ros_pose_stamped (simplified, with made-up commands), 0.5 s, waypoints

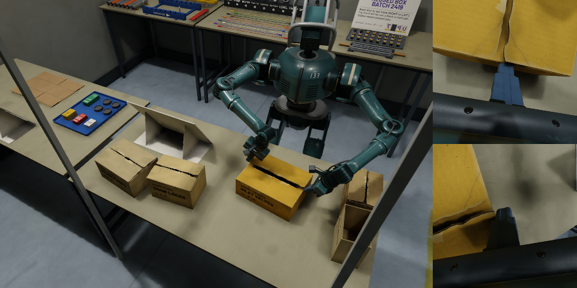R 466 -127 122, -8 -37 -93, -18 -91 38, 0. L 535 169 108, -11 -51 -85, -98 20 0, 0. Base. Camera 1415 181 1170, -65 -33 -69, -41 91 -4
right_pose: {position: {x: 0.4660, y: -0.1267, z: 0.1222}, orientation: {x: 0.976, y: -0.098, z: -0.020, w: 0.192}}
right_gripper: {position: 0.0000}
left_pose: {position: {x: 0.5345, y: 0.1690, z: 0.1080}, orientation: {x: 0.608, y: -0.747, z: 0.169, w: 0.210}}
left_gripper: {position: 0.0000}
base: {forward: 0.0000, left: 0.0000, turn_left: 0.000}

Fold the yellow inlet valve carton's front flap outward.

right_pose: {position: {x: 0.4638, y: -0.1367, z: 0.1233}, orientation: {x: 0.983, y: -0.060, z: -0.020, w: 0.170}}
right_gripper: {position: 0.0004}
left_pose: {position: {x: 0.5331, y: 0.1669, z: 0.1084}, orientation: {x: 0.607, y: -0.746, z: 0.174, w: 0.212}}
left_gripper: {position: 0.0002}
base: {forward: 0.0001, left: 0.0000, turn_left: 0.000}
